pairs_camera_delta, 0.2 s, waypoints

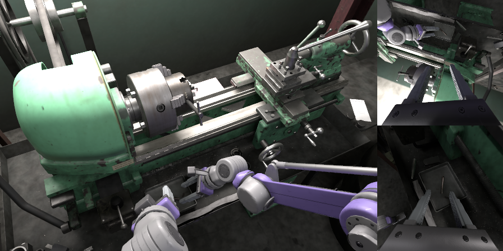R -16 231 965, -58 45 67, 9 -79 61, 48. L -72 165 625, -11 -3 99, -77 64 -6, 50. Camera 992, 2 -61 -79

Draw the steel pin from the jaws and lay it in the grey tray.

R: position x=+23 y=-6 z=-41 grip=+5 | L: position x=+0 y=+0 z=+0
